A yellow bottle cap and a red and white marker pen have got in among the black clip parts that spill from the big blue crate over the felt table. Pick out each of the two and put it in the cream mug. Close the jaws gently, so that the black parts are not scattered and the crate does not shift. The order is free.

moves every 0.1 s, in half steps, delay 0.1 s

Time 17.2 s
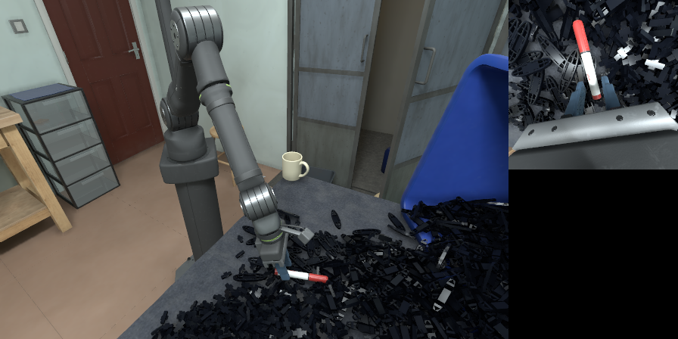C531 R511652364527596494478500402032

R501510498
R501508498
R500500500500500500497
hold
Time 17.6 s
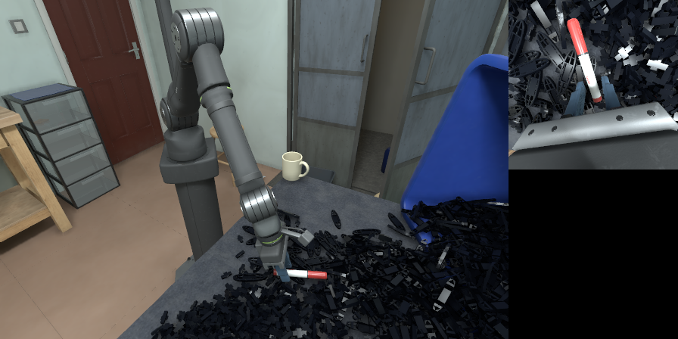C531 R511653364527596494478500402032

hold
hold
hold
hold
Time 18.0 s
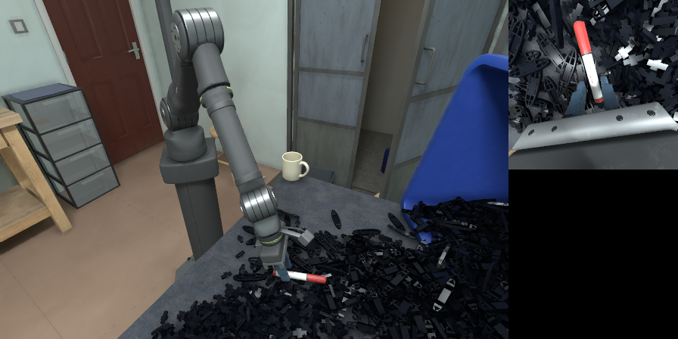C531 R511653364527596494478500402029

R500500500500500500497
hold
R500500500500500500497
hold
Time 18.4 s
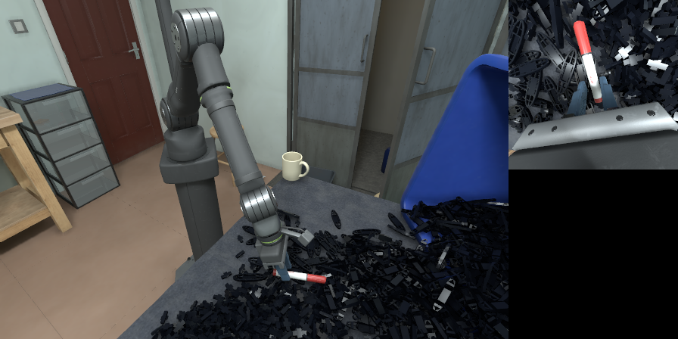C531 R511653364527596494478500402023

R500500500500500500497
hold
R500500500500500500497
hold
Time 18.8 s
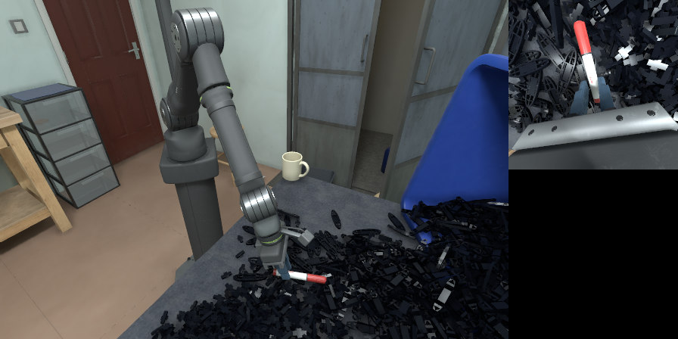C531 R511653364527596494478500402017

R501500498500500500497
hold
R500500500
hold
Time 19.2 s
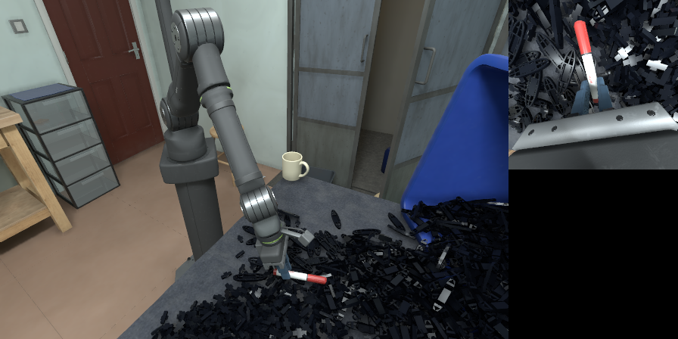C531 R511653364527596494478500402016

hold
hold
hold
hold
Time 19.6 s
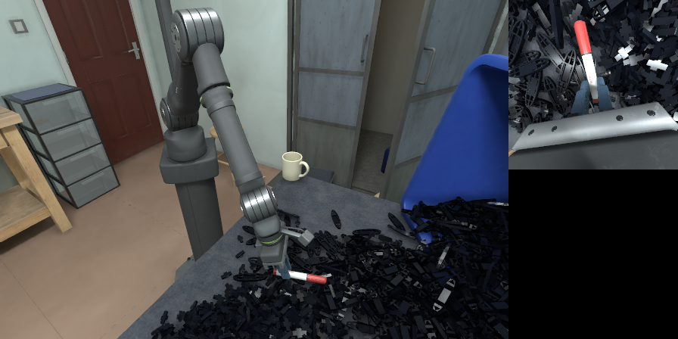C531 R511653364527596494478500402016

hold
hold
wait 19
R500482500
R499464502499500502500
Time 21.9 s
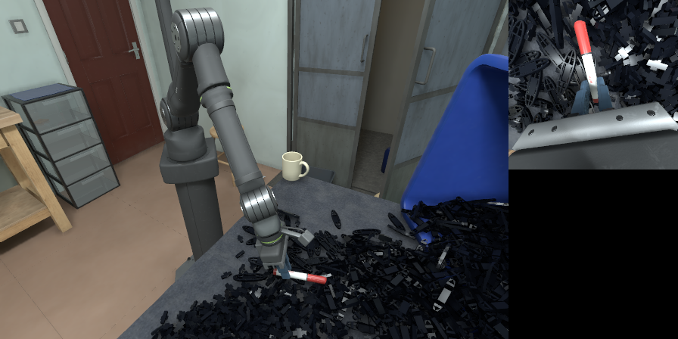C531 R511652364527596494478500402016

R500446513502496507500
R500438527504490514500
R500428542504484522500
R501426552503480526500
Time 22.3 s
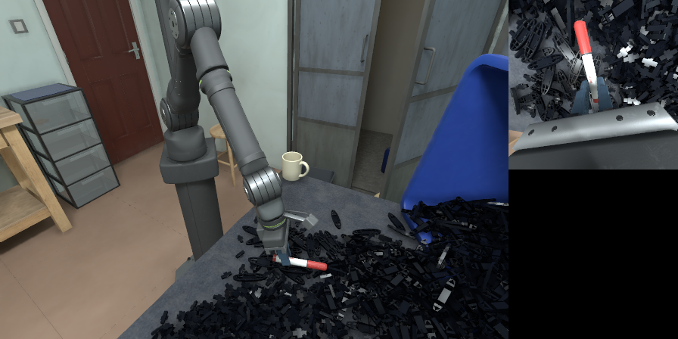C531 R511640369519598497484500401016

R500424561501478530500
R498430562503478532500
R501434571501476532500
R501440578501476532500
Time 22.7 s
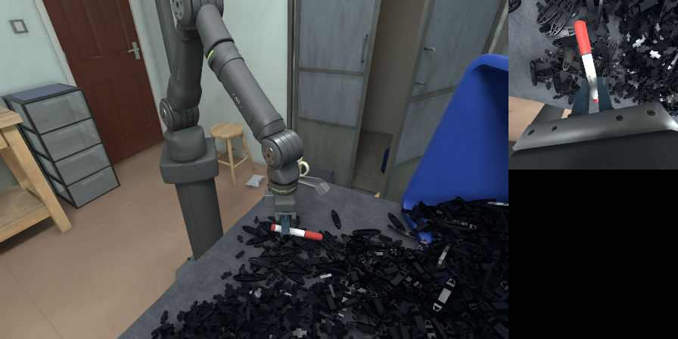C531 R511625382497600499500499400016

R503448587499476531500
R505454593497476530500
R507462602495478530500
R507470602495480530500
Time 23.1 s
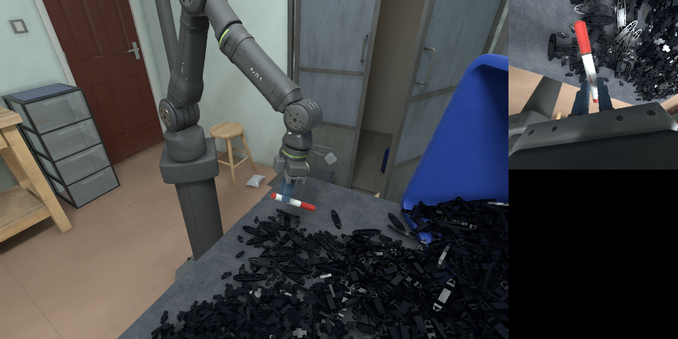C531 R512615401476597495517499402016

R508478605496480528500
R509482607494480525500
R508486605493482523500
R510488605493482523500
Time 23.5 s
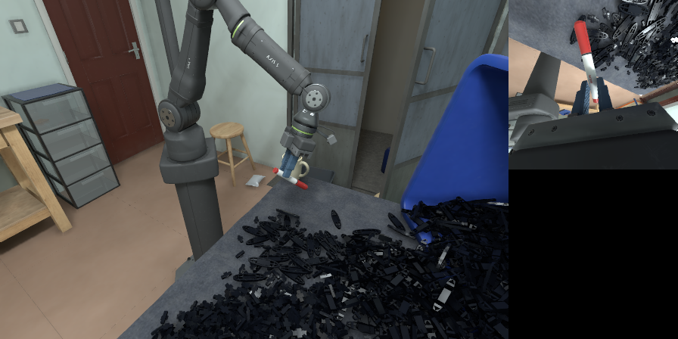C531 R515611423460590486531499405016

R510490605493482523500
R510490605493482523500
R509490607491482522500
R510490605489484522500
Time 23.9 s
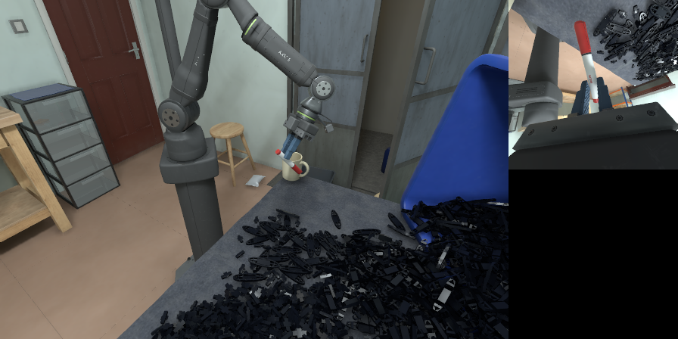C531 R517608446448581474544500410016

R510488603489484522500
R512488604489482522500
R512488600490482520500
R510490591488486517500
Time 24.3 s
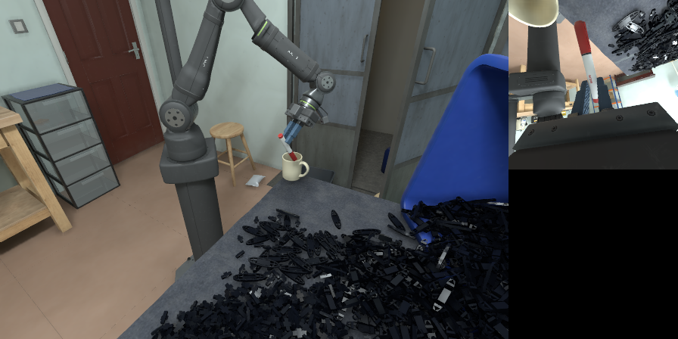C531 R519606467441570461555500417016

R509492574492488514500
R506496548495492509500
R503498524
R502498509499500502500
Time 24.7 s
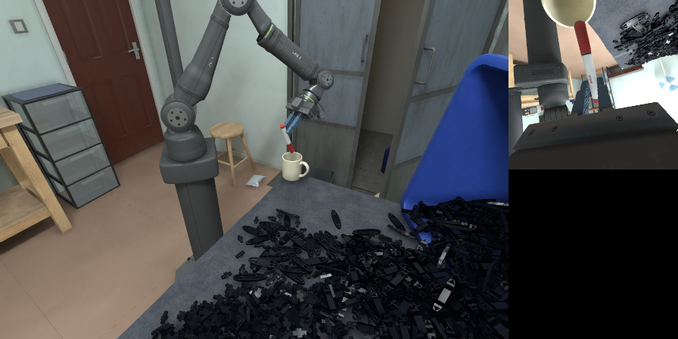C531 R521605478439564454560500420016

hold
hold
hold
hold
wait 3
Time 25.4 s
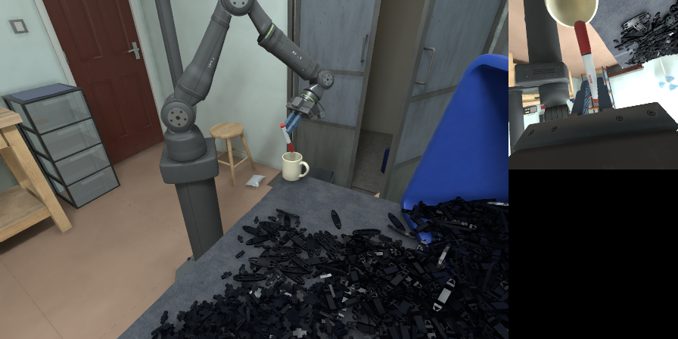C531 R521604478438564454560500420016

hold
hold
R501514502
R503530503498500501500
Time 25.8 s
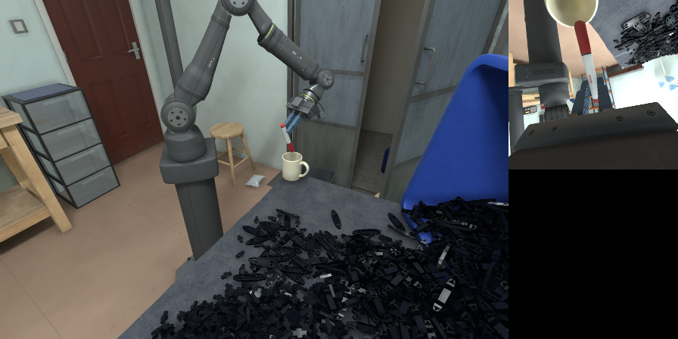C531 R521605478438564454560500420016

R506546506
R508556507
R510560507
R512560510500500500500
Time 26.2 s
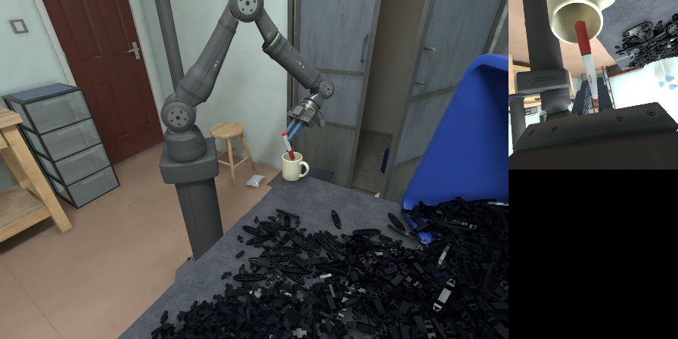C531 R523616480438563453560500420016

R512556510
R512552510
R508540507
R507532504500500500520
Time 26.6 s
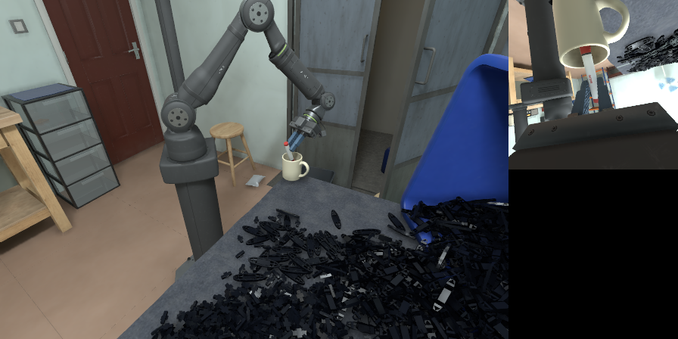C531 R525627482438562453560500420016

R504516501
hold
hold
hold
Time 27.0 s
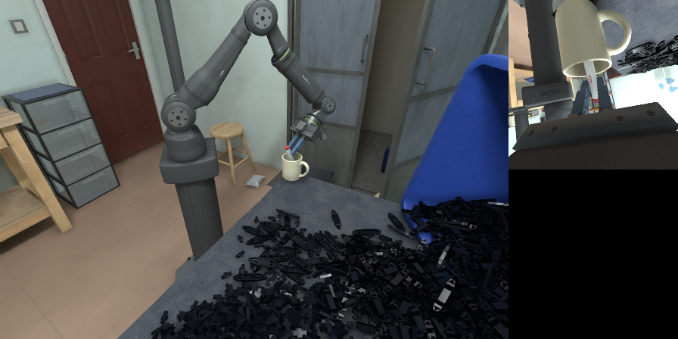C531 R526629482438562453560500420035

hold
hold
hold
hold
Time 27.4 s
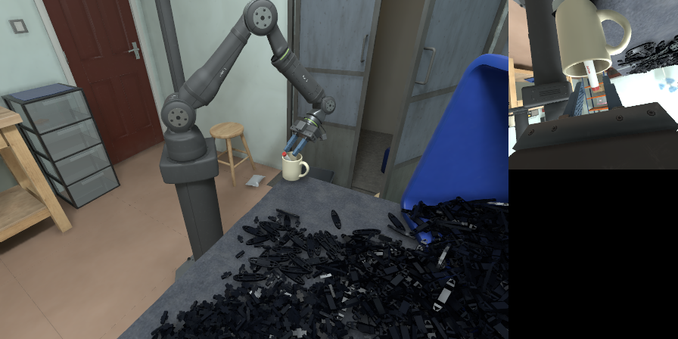C531 R526629482438562453560500420036

hold
R508492507
R516480515
R528466523501500498500
R537452528503500497540
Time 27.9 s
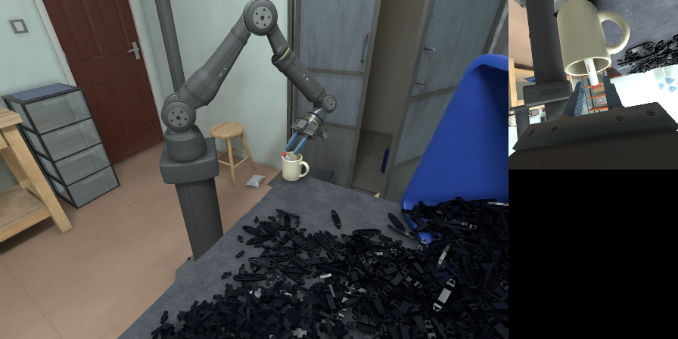C531 R528626484438562453560500420036

R537434528506500494540
R530422524510500488540
R522420517510500486540
R515428513510500486540
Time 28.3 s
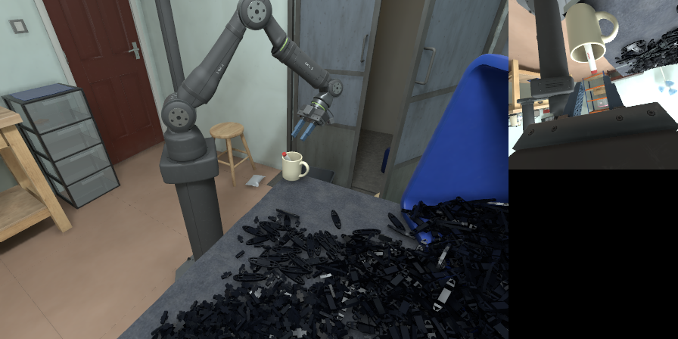C531 R534614488441567456560500420049

R510444507508500488540
R507462504507500492500
R505482504
R502494501
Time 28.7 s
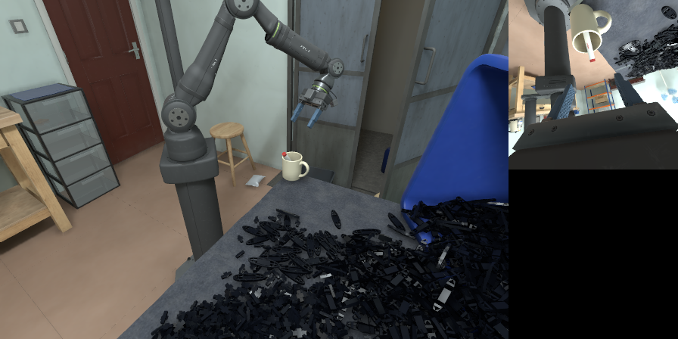C531 R537601490447575460560500420084

R500500500
hold
hold
hold
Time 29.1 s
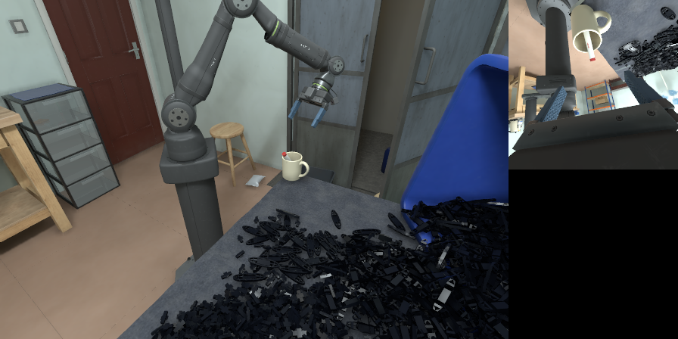C531 R537601491447575460560500420110

hold
hold
hold
hold
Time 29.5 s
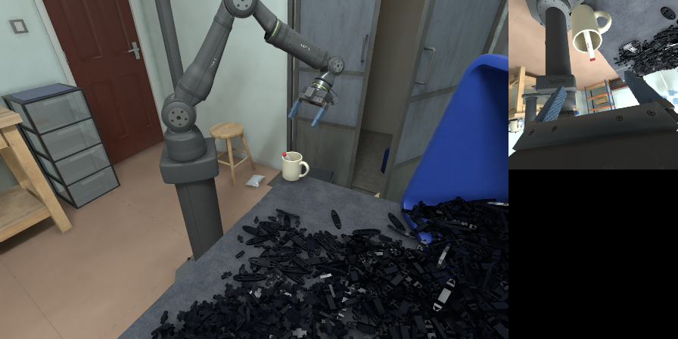C531 R537601491447575460560500420110

hold
hold
hold
hold
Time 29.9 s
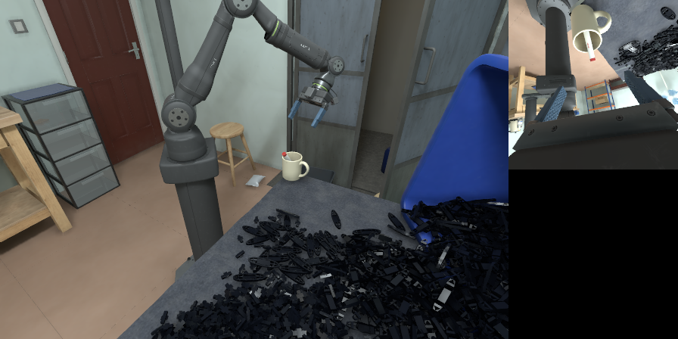C531 R537601491447575460560500420110

done
